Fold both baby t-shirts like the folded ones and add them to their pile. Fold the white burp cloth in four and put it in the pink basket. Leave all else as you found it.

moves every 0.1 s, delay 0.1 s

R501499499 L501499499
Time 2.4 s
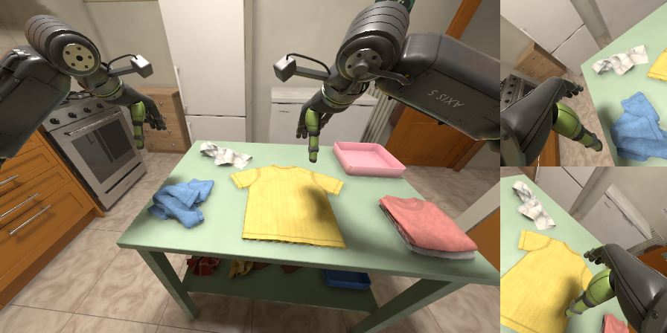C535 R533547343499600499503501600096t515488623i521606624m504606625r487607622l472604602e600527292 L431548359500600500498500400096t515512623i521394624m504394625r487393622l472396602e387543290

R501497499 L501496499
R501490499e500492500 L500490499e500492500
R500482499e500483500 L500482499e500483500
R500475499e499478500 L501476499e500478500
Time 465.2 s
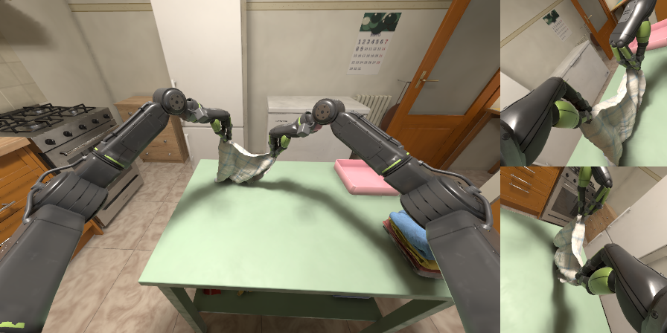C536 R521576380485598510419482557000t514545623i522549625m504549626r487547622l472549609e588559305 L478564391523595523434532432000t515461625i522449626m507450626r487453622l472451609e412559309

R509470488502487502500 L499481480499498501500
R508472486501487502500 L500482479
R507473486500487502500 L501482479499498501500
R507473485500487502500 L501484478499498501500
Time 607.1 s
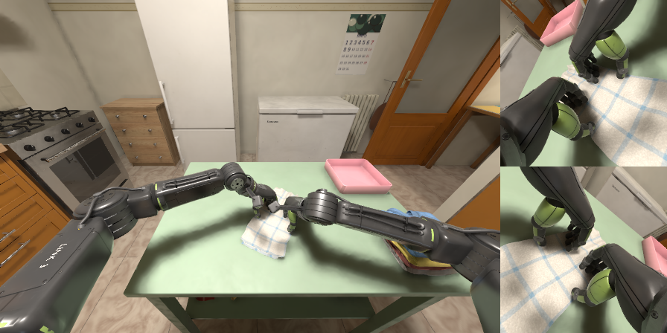C535 R532623343493600500501501600039t516520625i521574626m504573625r487575621l472577609e608576289 L513622353504600495414500449039t514480624i521426625m504426625r487425621l472423609e422573311

Rt500505500i500494500m500495500r500495500l500494500 L498504499t501494500i500505500m500505500r500504500l500504500
Rt500505500i500494500m500495500r500495500l500495500 L498504499t500493499i500505500m500506500r500504500l500505500
Rt500505500i500494500m500495500r500495500l500495500 Lt500493499i500505500m500505500r500504500l500505500
Rt500505500i500494500r500495500l500495500 L499503499t500494500i500505500m500505500r500504500l500505500
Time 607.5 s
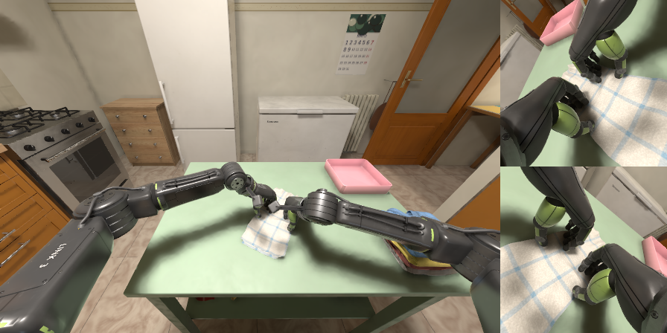C535 R532623343493600499501501600028t515525625i521566626m504568625r487568621l472569609e608576289 L512622353503600494414500449028t515476625i521433626m504432625r487431621l472429609e422573311

Rt500506500i500494500m500496501r500495500l500495500 Lt500495500i500505500m500505500r500504500l501506500
Rt500506500i500494500m500496501r500495500l500495500 Lt500495500i500506500m500505500r500504500l501506500
Rt500506499i500493499m500496500r500495500l501495500 Lt500494500i500506500m500505500r500504500l500506500
Rt500507499i500493499r500495500l501495500 Lt500494500i500506500m500505500r500504500l500506500
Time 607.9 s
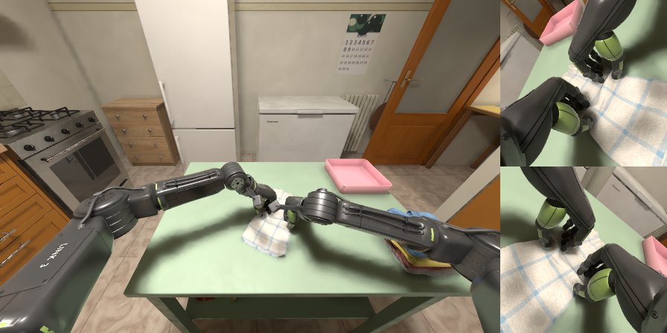C535 R532623343493600499501501600016t515530625i521559626m504564625r487562622l472562609e608576289 L513622353503600494414500449018t515471625i521439626m504436625r487435621l473436609e422573311

Rt500506500i500494500m500501500r500495500l500495500 Lt500494500i500507500m500505500r500504500l500506500
Ri500495500r500495500l500496500 L497504499t500493499i500508499m500506499r500504500l500506500
Rt500505500i500494500r500495500l500495500 Lt500493500i500509499m500506500r500504500l500506500
Rt500506499i500493498r500495500l500495500 Lt500494500i500508499m500506500r500504500l500506500
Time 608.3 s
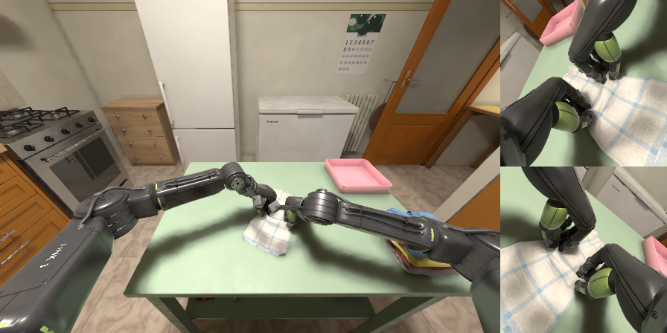C535 R532623343493600499501501600009t515535625i521554626m505564625r487556622l472557609e608576289 L513622353503600494414500449007t515465625i521445626m504441625r487440621l472443610e422573311

Rt500507499r500495500l500495500 Lt500494499i499507498m500503500r500504500l500506500
Rt500504499i499496499r500497500l500496500 L497504500t500491499i499506498m500500499r500504500l500505500
Rt501517494i498491497m500496499r500499500l500501500 Lt501488496i499506498m500504498r500510500
Rt503532485i497482492m500492497 Lt503472489i498514495m500508497
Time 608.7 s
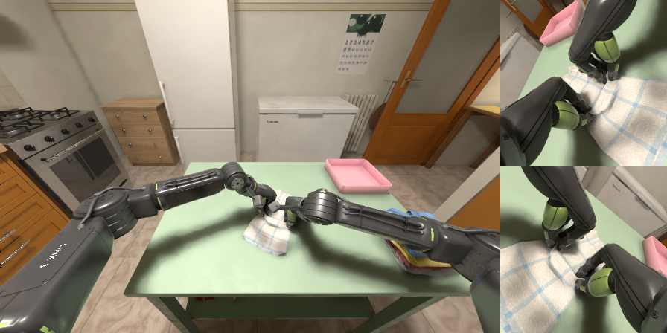C535 R532623343492600499501501600006t515537625i522551626m505564625r487551622l472551609e608576289 L513622353503600494414500449002t515463626i521450626m504442625r487445622l472450610e422573311

Rt506541476i497476487m500488495l500502500 Lt505460478i497522489m501511495
R501504499m500491497 Lt507456475i498525487m501511495
Rt507535479l500499500 Lt508457475i500526487
Rt508532480
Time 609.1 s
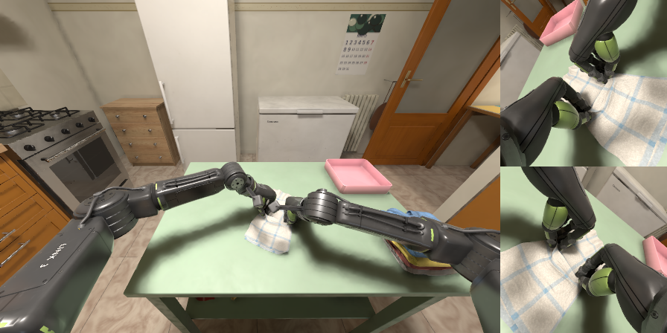C535 R532623343492600499501501600000t513546622i522551626m504559624r487551622l472553609e608577289 L513622353503600494414500449000t515461625i521448626m505446624r487453621l472451610e422573311

Ri496476488 Lm500510495
hold
Lt506457475
R501501498t508532480 L498501499m501510495
R501498498r500499500 L498498499i497527486
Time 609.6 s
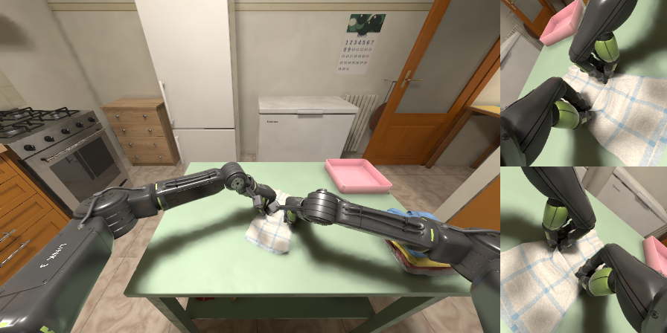C535 R532623343492600499501501600000t512546622i522551626m504559624r487551622l472552609e608577289 L513622353503600494414500449000t515461625i521448626m504446624r487453621l472451610e422573311

R501493498 L498493500
R501488499i496476488 L498488500
R500484499 L498484499
R500483498t508529482m500491496 L498484499
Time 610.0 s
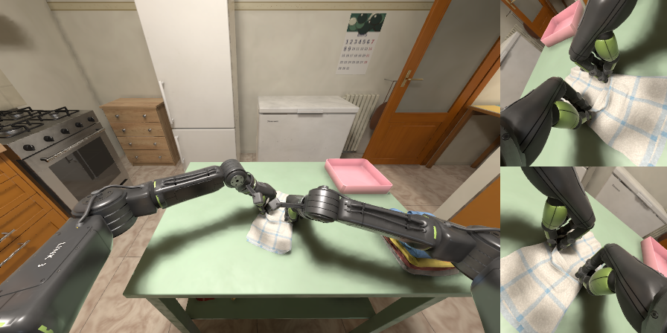C535 R532620342493600498501502600000t512549621i522550626m504560624r487550622l472552609e608575288 L512619353503600494414499449000t515461625i521448626m505447624r488453621l472451610e422572311

R500483498i496476487 L498484500
R500484499 L499484500
R500484500 L499484500
R500484499 L498485500
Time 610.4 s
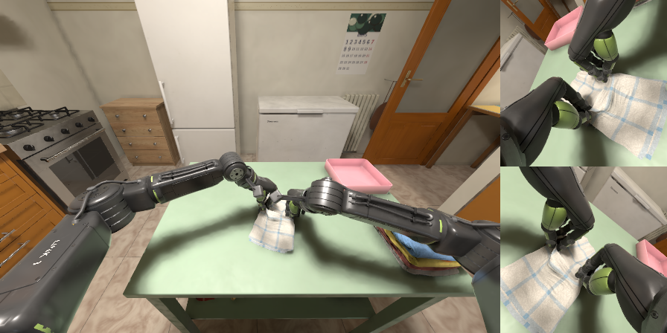C535 R532613342493600498501502600000t512550621i522550626m504560624r487550622l472552609e608573289 L513613352503600494414499449000t515461625i521448626m505447624r488453621l472451610e422569311

R499486499t508529482 L498487500
R499490498 L498490500
R500494499 L498493500
Rt508530481i496475487m501490496r500499500l500499500
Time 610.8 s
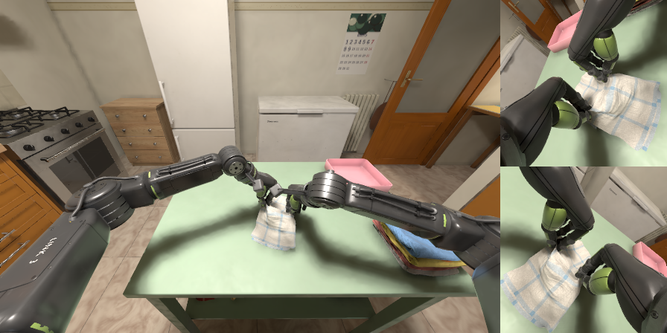C535 R532609342493600498501502600000t512550621i522550626m504560624r487550622l472552609e607571290 L512609352503600494414499449000t515461625i521448626m505447624r488453621l472451610e422567312

L499498500
hold
R500498499
R500495499 L499495500
R500491499 L499491500
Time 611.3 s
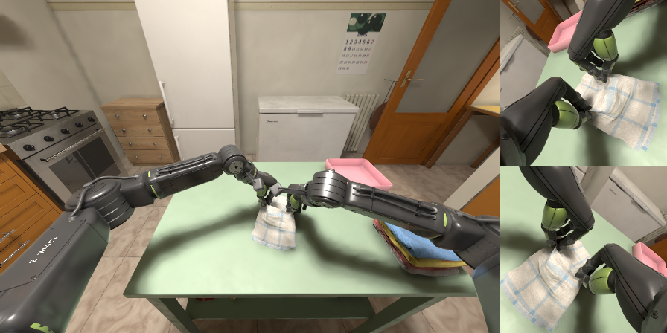C535 R532608342493600498501502600000t512550621i522551626m504560625r487549622l472551609e607570290 L512608352503600494414499449000t515461625i521448626m505447624r488453621l472451610e422567312

R499486499 L499486500
R499482499 L499482499
R499479499 L498479499
R499478499 L499479499
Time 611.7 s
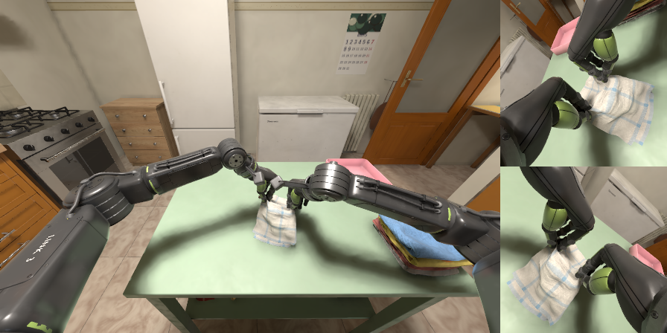C535 R532603342493600498501502600000t512550621i522551626m504560625r487549622l472551609e607568291 L513602352503600494414499449000t515461625i521448626m505447624r488453621l472451610e422564312

R500479499e499487503 L499479499
R500480499 L499479500500499500500e501488501
R500479500500499500500 L499480500500498500500e501487501
R499479500500497500500 L499480499500498500500e501486501
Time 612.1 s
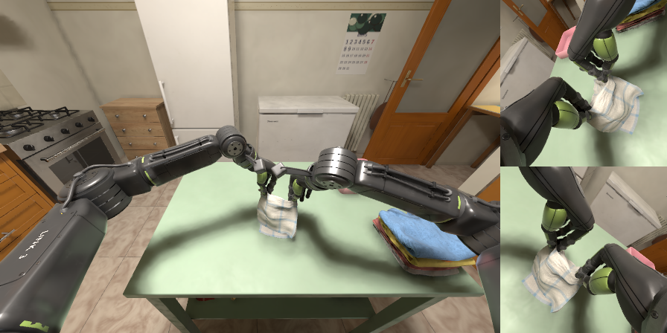C535 R532594342493600498501502600000t512550621i522551626m504560625r487549622l472551609e607563292 L512594353503600494414499448000t515461625i521448626m505447624r488453621l472451610e422560313

R500479501500497500500 L498480499500497500500e501490501
R500480501500498500500e500493501 L498479500e501490500
R500480502500498500500e498490502 L498480500500497500500
R500480503500497499500e497490503 L498479501501497500500
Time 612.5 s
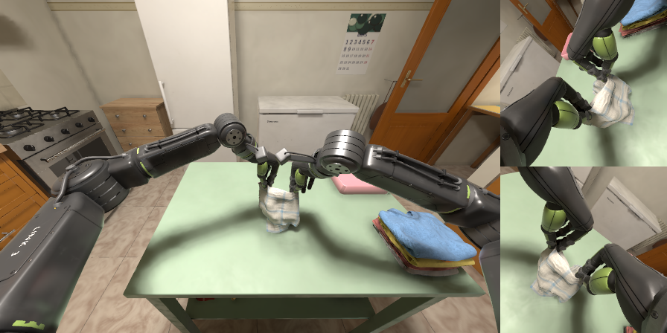C535 R532586343492600498497502600000t512550621i522550626m504560625r487549622l472551609e606560293 L512586353503600494416499445000t515461625i521448626m505447624r488453621l472451610e423555313

R500481505501495499500 L498481502501496500500
R500482507502494499500 L498482504501494500500
R500483510502494500500 L498483506502493499500
R500485513502493500500 L498485508502494499500
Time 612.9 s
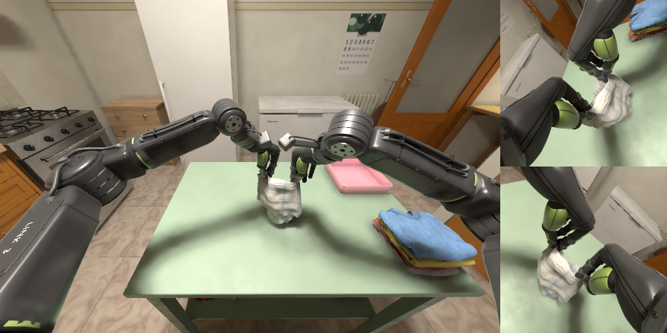C535 R532578346494600499490501599000t512550621i522550626m504560625r487549622l472551609e605556294 L512578354504600496421501439000t515461625i521448626m505447624r488453621l472451610e423550313

R500487515502493499500 L497488510502494500500
R500488516502494499500 L497489511502494500500
R499489516502495499500 L497490511502494499500
R500490516502495499500 L497490511502495499500
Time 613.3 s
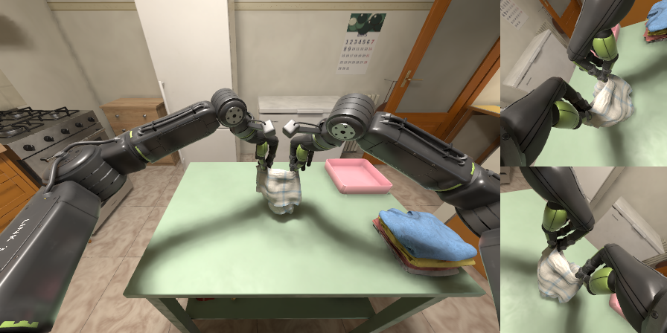C535 R532573353494600500480499598000t512550621i522550626m504560625r487549622l472551609e604554295 L511573359505600499427503432000t515461625i521448626m505447624r488453621l472451610e424547313

R500491517502494500500 L497491512502495500500
R499492517502494500500 L497492513502494500500
R499493518503494499500 L497493513502494500500
R499494518503495499500 L497493513503495499500
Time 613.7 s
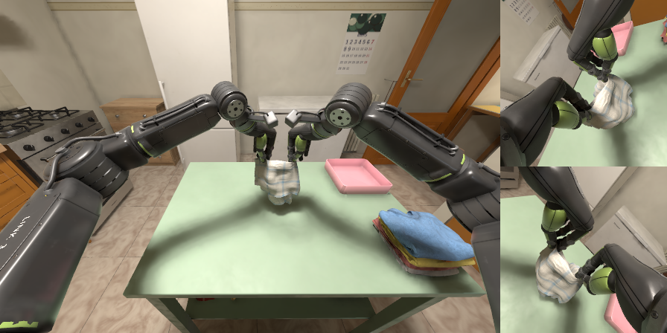C535 R532569361495600502472496596000t512550621i522550626m504561625r487549622l472551609e601553297 L510570365506600501433505426000t515460625i521448626m505447624r488453621l472451610e426545313

R499494518503495500500 L497494513503495499500
R499494518503495500500 L497494514503495500500
R499495518504496500500 L497494514503495500500e507494501
R499495518504496499500 L497495514503495500500e505495500
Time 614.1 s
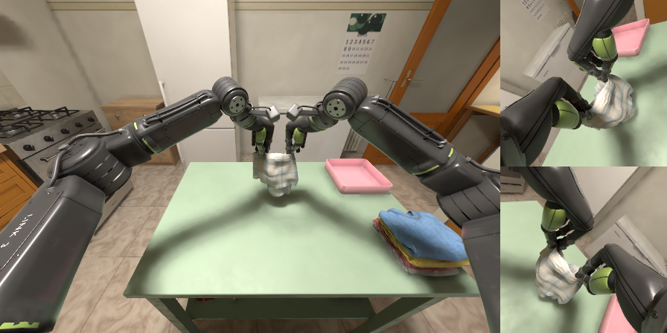C535 R531567369495600506465493593000t512550621i522550626m504561625r487549622l472551609e598553299 L510567371506600506438508422000t515460625i521448626m505447624r488453621l472451610e428544313

R499495518503496499500 L497495514503496500500e507496501
R499496519503495500500 L497496515503496500500
R499496519503495500500 L497497515503496500500
R499497518503496499500 L497498514503496500500
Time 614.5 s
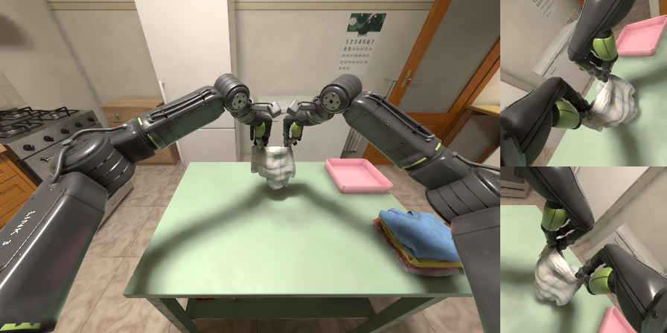C535 R531566377494599509459489590000t512550621i522550626m504561625r487549622l472551609e594552302 L509566378506599510444512418000t515460625i521447626m505447624r488453621l472451610e431542313

R499498515503497499500 L497498512503496500500
R499499511502498500500 L497498509
R500499506502499500500 L498499505501499500500
hold
